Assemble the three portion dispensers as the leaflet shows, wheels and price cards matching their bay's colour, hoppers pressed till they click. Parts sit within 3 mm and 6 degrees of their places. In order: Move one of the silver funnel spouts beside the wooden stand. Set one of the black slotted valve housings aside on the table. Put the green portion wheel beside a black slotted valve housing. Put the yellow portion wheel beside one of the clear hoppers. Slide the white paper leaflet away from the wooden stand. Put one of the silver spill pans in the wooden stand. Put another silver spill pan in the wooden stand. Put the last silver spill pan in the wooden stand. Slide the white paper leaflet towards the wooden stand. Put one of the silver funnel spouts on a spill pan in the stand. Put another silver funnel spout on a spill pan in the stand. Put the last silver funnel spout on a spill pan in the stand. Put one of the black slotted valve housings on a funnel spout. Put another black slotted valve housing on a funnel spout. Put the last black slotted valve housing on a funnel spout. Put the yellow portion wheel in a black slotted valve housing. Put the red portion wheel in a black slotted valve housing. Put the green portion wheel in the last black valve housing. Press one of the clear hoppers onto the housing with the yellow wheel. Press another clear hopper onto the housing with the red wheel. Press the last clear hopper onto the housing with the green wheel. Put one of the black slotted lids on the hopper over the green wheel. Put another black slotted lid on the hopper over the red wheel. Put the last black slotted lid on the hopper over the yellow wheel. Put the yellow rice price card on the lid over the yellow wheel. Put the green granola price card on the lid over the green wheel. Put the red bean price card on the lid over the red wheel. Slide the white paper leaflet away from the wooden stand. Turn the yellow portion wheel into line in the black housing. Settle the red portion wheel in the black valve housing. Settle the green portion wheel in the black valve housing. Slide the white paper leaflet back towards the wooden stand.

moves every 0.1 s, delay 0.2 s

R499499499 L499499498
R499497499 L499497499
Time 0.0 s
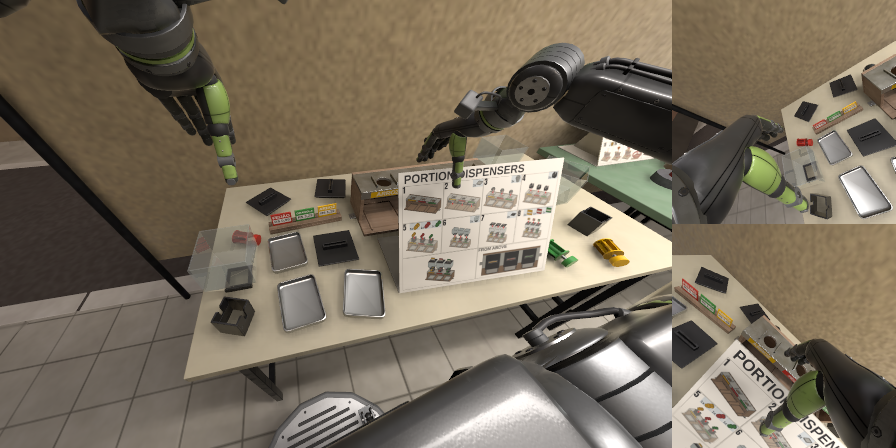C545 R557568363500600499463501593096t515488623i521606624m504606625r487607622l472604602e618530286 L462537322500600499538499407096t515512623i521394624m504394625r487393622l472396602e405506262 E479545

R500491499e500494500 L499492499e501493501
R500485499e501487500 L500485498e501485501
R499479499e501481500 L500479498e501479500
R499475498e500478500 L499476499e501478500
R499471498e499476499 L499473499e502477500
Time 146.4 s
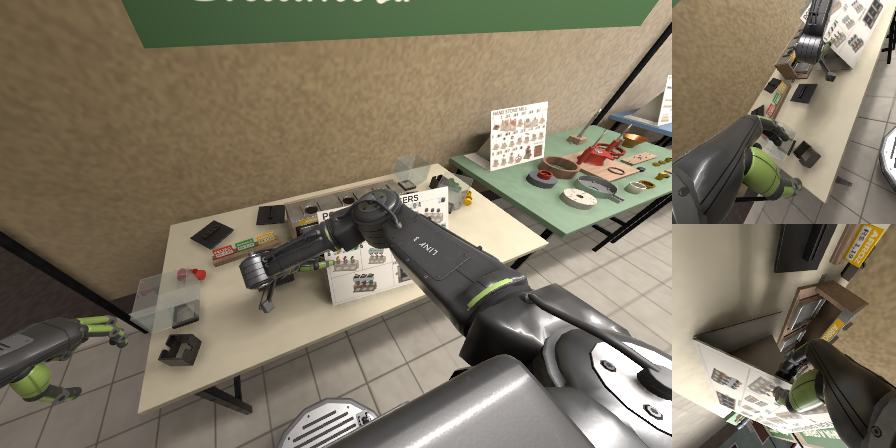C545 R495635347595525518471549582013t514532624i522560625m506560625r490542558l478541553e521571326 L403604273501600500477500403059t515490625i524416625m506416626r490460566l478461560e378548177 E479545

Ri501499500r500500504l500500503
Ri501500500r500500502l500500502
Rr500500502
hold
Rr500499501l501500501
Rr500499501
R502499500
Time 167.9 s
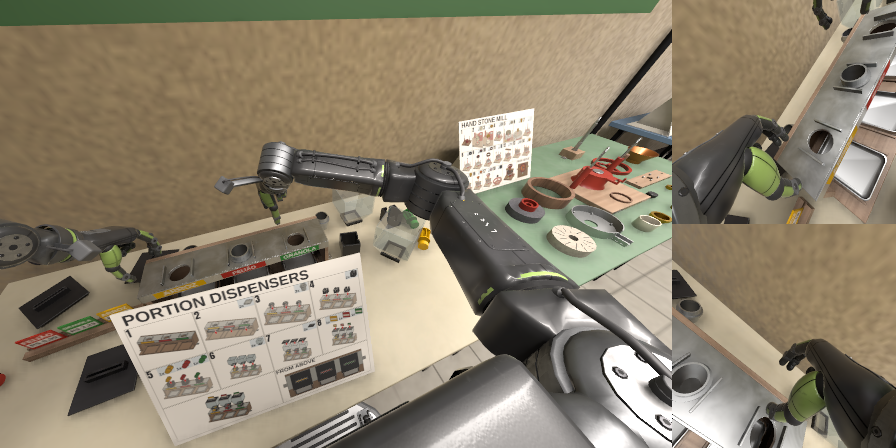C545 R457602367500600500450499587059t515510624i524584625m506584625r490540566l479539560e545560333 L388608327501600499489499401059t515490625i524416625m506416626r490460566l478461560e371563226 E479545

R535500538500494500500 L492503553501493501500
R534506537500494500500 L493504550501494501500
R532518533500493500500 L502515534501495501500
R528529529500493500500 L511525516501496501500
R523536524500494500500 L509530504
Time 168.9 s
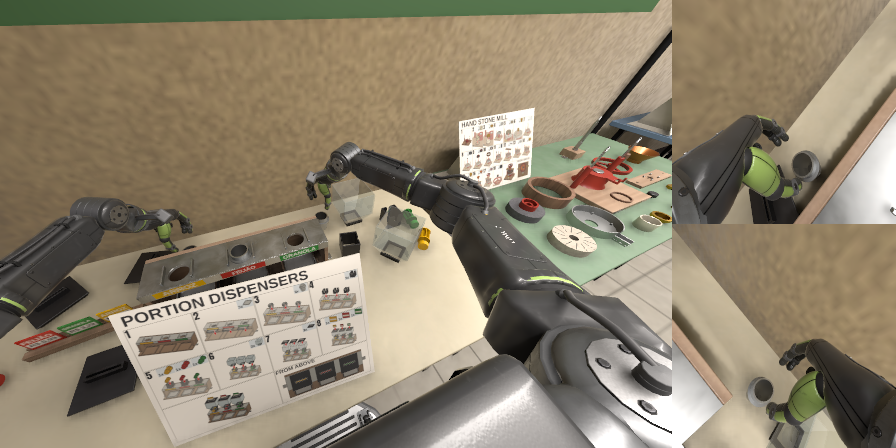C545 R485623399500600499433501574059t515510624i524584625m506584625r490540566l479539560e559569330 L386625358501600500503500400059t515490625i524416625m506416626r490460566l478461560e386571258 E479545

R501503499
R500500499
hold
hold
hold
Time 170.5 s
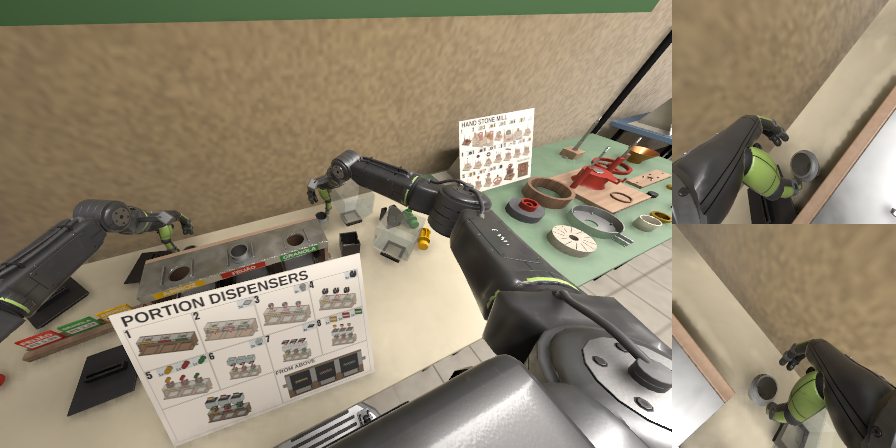C545 R485626399500600500433500574059t515510624i524584625m506584625r490540566l479539560e558572330 L386625358501600500503500400059t515490625i524416625m506416626r490460566l478461560e386572258 E479545

R500522499t500506500i500495500m500495500
R501516499
R501509499t500506500i500495500m500495500
R500503498t500504500i500495500m500495500
R500500499t500504500i500495500m500495500
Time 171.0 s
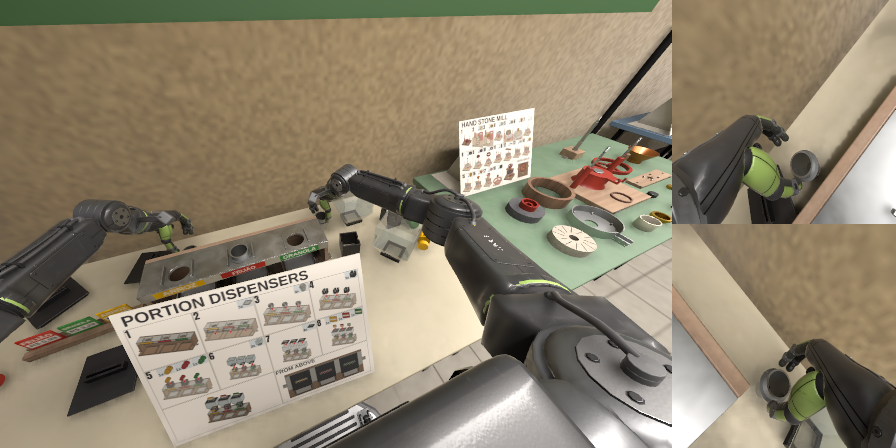C545 R485637398501600500432501574052t515513624i524580625m506580625r490540566l479539560e556576329 L386625358501600500503500400059t515490625i524416625m506416626r490460566l478461560e386572258 E479545

Ri500495500m500495500
Rt500503500i500495500m500495500
Ri500498500m500499500
Rt500511499i499496499m500496499r500500498l500501498
Rt501519496i499492498m500493497r500500497l501500497
Rt501521496i499491498m500491497l501500497
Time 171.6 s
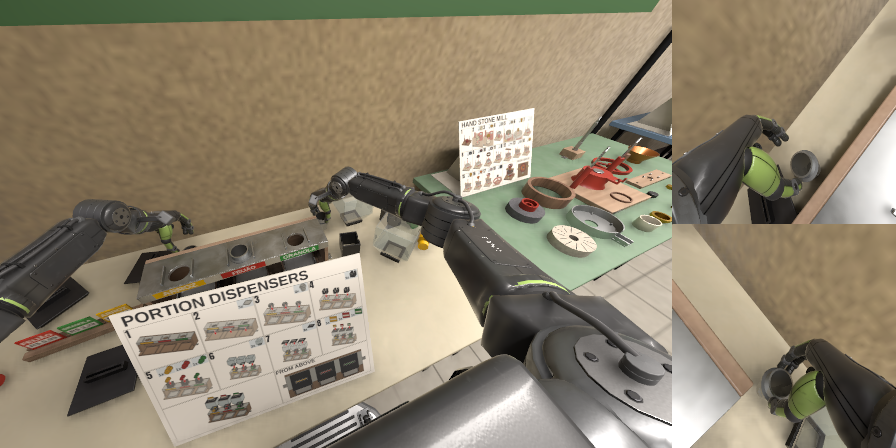C545 R485638399501600500432500574042t515517624i524574626m506574626r490540566l479539560e556577329 L386625358501600500503500400059t515490625i524416625m506416626r490460566l478461560e386572258 E479545

Rt502521496i499489498m500489497r500500497l501500497
Rr500500497
R501497498l500500498
R501490498r500500497l500500498
R500480499
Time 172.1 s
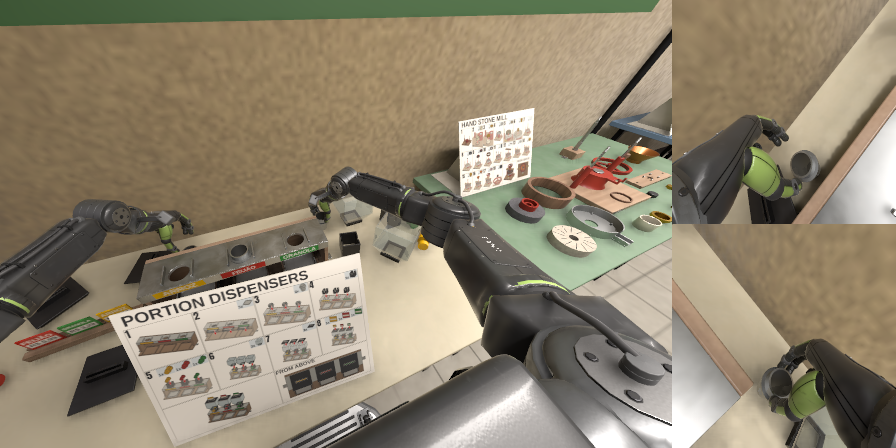C545 R485638399501600500432501574039t515519624i524573625m507573625r490540561l479539555e556577329 L386625358501600500503500400059t515490625i524416625m506416626r490460566l478461560e386572258 E479545

R500468499r500501497l500501498
R501460498
R501452498e504477505
R501450498t502521495m499490497r500501499l500501499e502475505
R500449499e499478504
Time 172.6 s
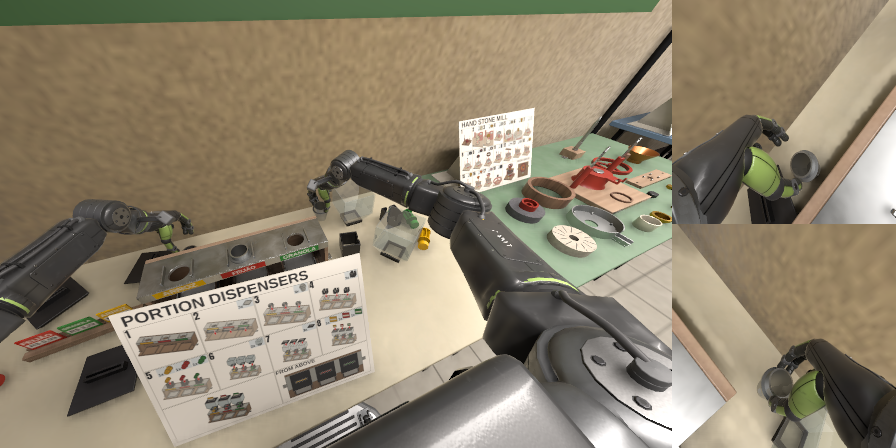C545 R485623398501600500432500574039t515519624i524573625m507573625r490541558l479540553e559572330 L386625358501600500503500400059t515490625i524416625m506416626r490460566l478461560e386572258 E479545

R499449498e498478503
R499448495r500501499l500501499e499477502
R498451490e500478501
R492467476499500501500
R487484461
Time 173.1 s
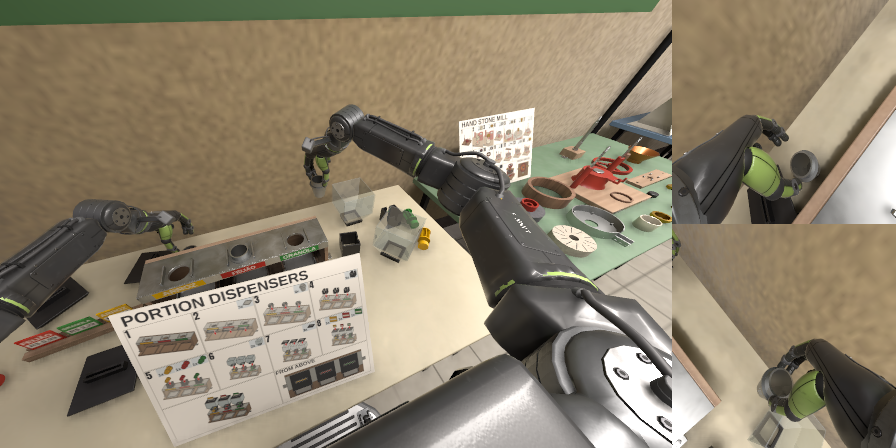C545 R485596397501600501432500574039t516519624i524574625m506573625r490542557l478542551e561558332 L386625358501600500503500400059t515490625i524416625m506416626r490460566l478461560e386572258 E479545

R484499454
R484508453
R483513451
R484512452
R485512455
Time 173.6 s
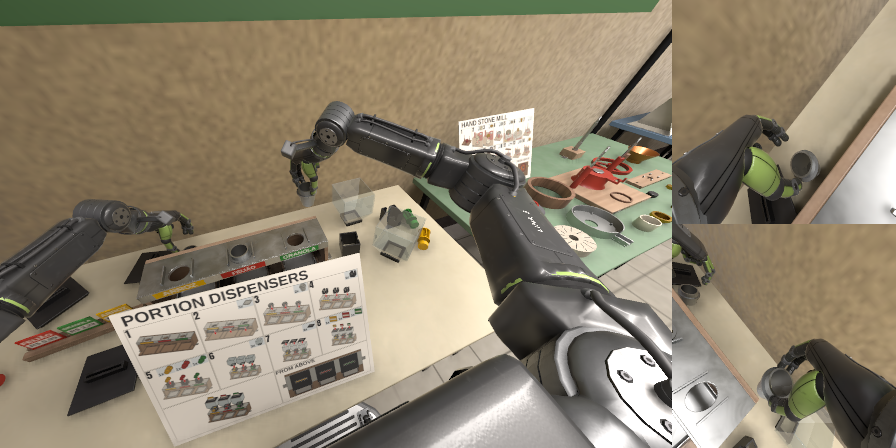C545 R477592376500600500433500574039t516519624i524574625m506573625r490542556l478542551e565556331 L386625358501600500503500400059t515490625i524416625m506416626r490460566l478461560e386572258 E479545

R486512460e494503501
R490514472
R495515485
R499513494
R501508498
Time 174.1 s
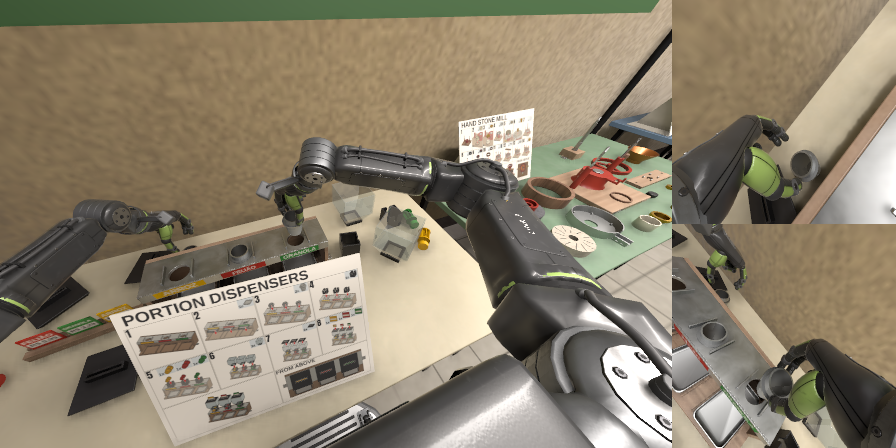C545 R470600356500600500433500574039t516519624i524574625m506573625r490542556l478542551e564559332 L386625358501600500503500400059t515490625i524416625m506416626r490460566l478461560e386572258 E479545

R501503499
hold
hold
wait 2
Rt500520495m501490497r499501499
hold
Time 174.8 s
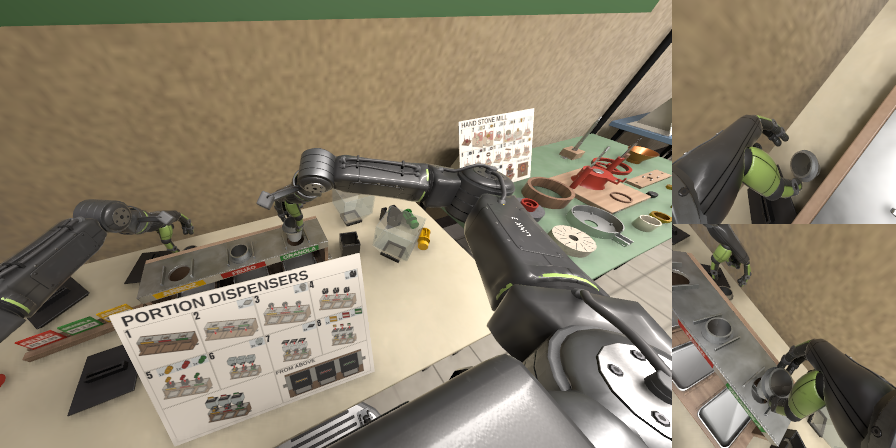C545 R470603355500600500432500574039t516519624i524574625m506573625r490542556l478542551e564562331 L386625358501600500503500400059t515490625i524416625m506416626r490460566l478461560e386572258 E479545

hold
R501505499
R500512499501500499500
R501518499
R500519499t502521495
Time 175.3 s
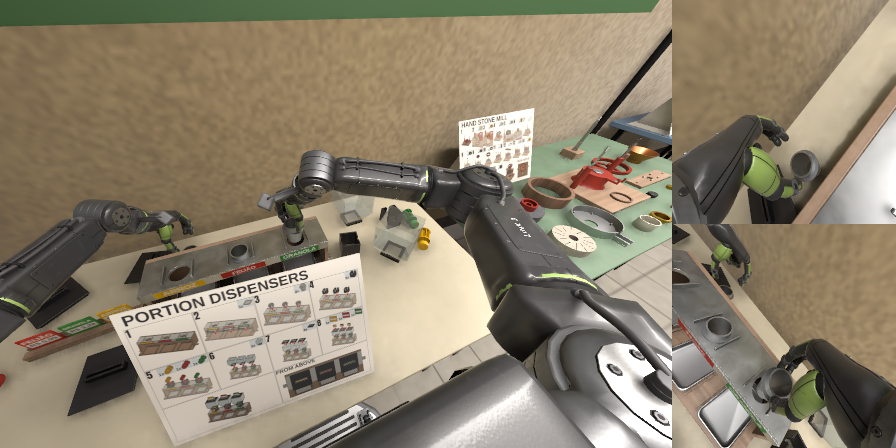C545 R470605355500600500432500574039t514519624i524573625m507573625r490543556l478542551e564562331 L386625358501600500503500400059t515490625i524416625m506416626r490460566l478461560e386572258 E479545

R501518500
R501515500
R501510499
R501506499
Rt503521496i498489498
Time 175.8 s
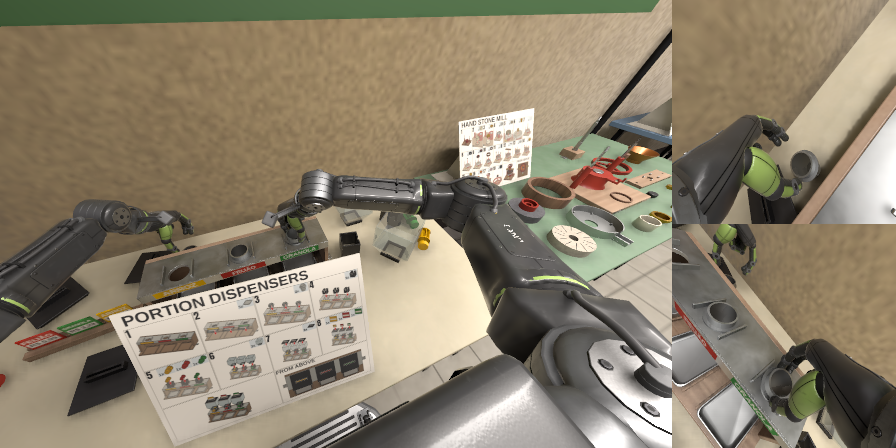C545 R470616355501600500432500574039t515519624i524573625m507573625r490543556l478542551e564568330 L386625358501600500503500400059t515490625i524416625m506416626r490460566l478461560e386572258 E479545

hold
hold
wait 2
Rt501511498i499494499m500495499
Rt499500500i500499500m500499500
Rt500498500i500502500m500502500
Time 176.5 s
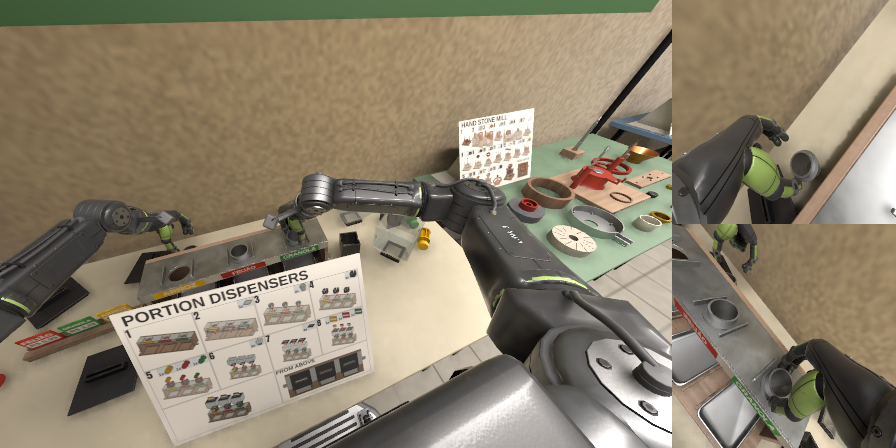C545 R470616355501600500432500574039t515519624i524573625m507573625r490543556l478542551e564568330 L386625358501600500503500400059t515490625i524416625m506416626r490460566l478461560e386572258 E479545

Rt500496500i500504500m500504500
Rt500493500i500508500m500509500r500499502l500499501
Rr500498506l501498505
Rt500497500m500504500r500499504l500499503
Rr501497504l501499506
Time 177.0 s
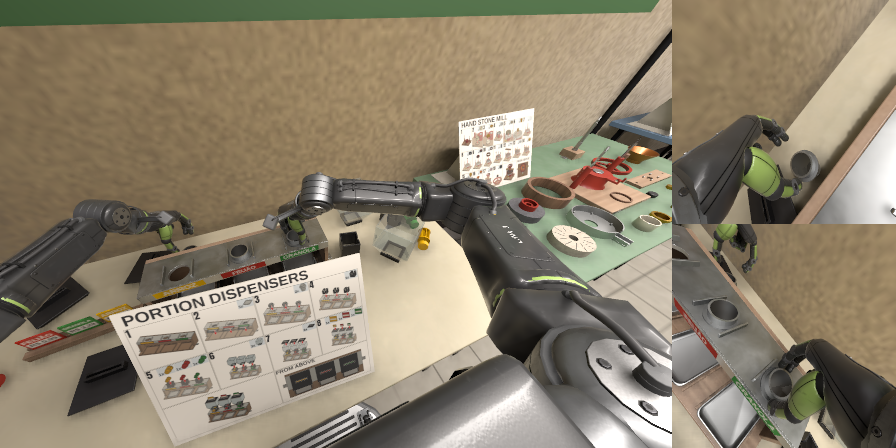C545 R470616355501600500432500574052t515512624i524580626m507580626r490542557l478541551e564568330 L386625358501600500503500400059t515490625i524416625m506416626r490460566l478461560e386572258 E479545

Rt500501500r500499505l501499504
hold
Rr500501503l500500502
Rr500500502l500500501
Rr500500501
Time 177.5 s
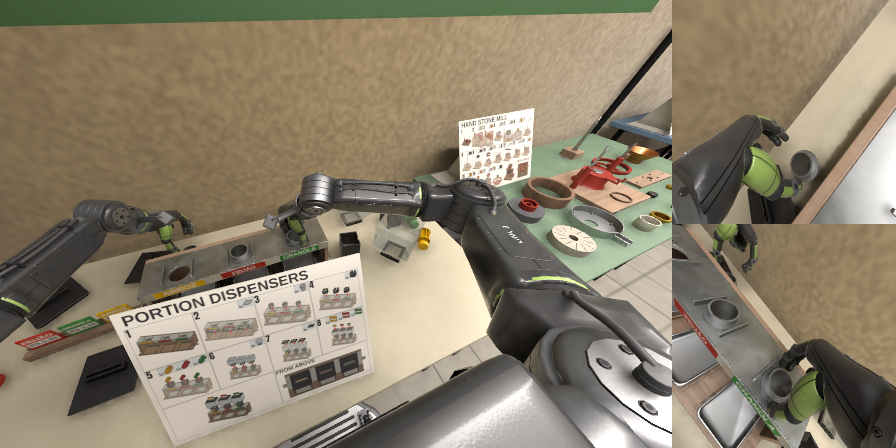C545 R470616355501600500432500574056t515511624i524582626m507582626r490540565l479539559e564568330 L386625358501600500503500400059t515490625i524416625m506416626r490460566l478461560e386572258 E479545

L501504499
L501513499
L501520499
L501523499
L501520499t500495500i500505500m500505500
L501513499
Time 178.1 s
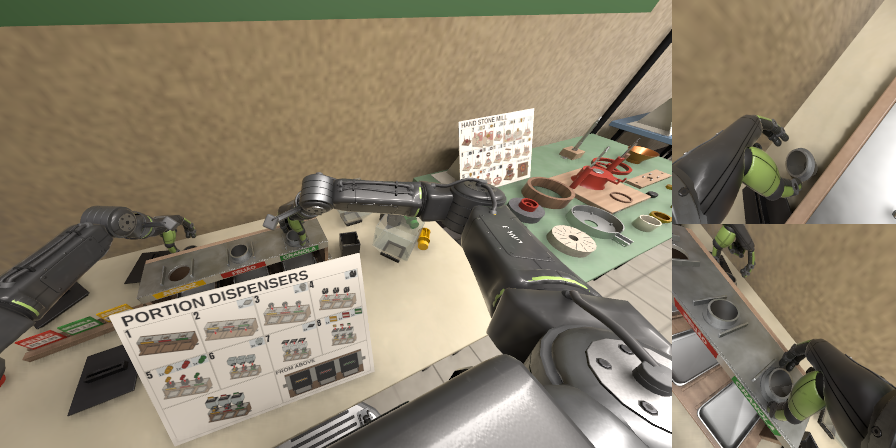C545 R470616355501600500432500574055t515511624i524582626m507582626r490540566l478539559e564568330 L386630358501600500503500400059t515490625i524416625m506416626r490460566l478461560e387574258 E479545

R501499499 L501505499i500505500m500505500e502500502
Lt500496500i500505500m500506500
L500498499t500496500i500505500m500506500
Lt500496500i500505500m500506500
Lt500496500i500505500m500506500
